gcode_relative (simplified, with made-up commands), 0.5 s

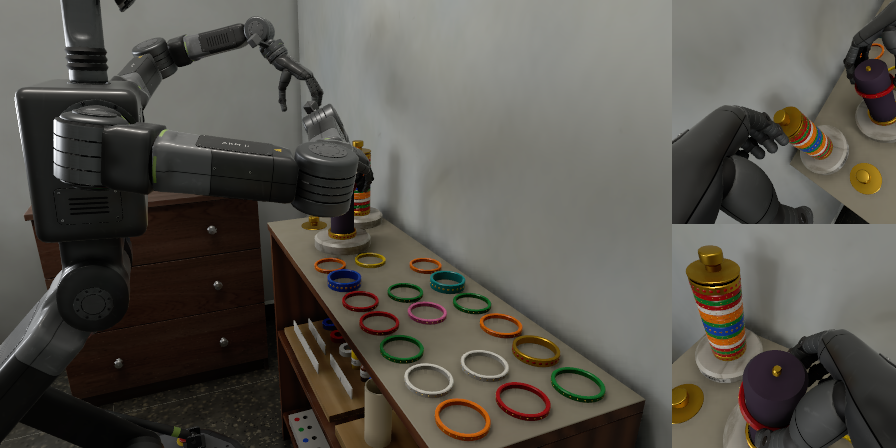R 528 107 167, -7 49 -87, 99 14 0, 65, tips 16 7 124, 20 88 125, 4 86 125, -13 82 122, -28 84 109. L 485 331 332, 0 0 -100, -86 51 0, 67, tips 15 -6 124, 21 -88 125, 4 -88 125, -13 -88 121, -27 -90 108. Base. Camera 119 -982 475, 32 89 -34, 94 -34 -1

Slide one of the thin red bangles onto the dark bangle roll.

T1 G91 G1 X0.6 Y0.2 Z-89.2 A4.5 B0.5 C0.0 S50.0
T2 G91 G1 X0.0 Y0.0 Z0.0 A0.0 B0.0 C0.0 S67.2
